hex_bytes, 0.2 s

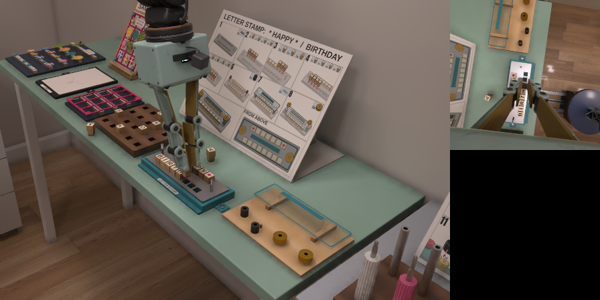R -58 528 844, 14 98 -16, -76 0 -65, 16. Camera 615, 2 52 86, 100 -4 0

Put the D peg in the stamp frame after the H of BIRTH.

80180181F800800800EF3
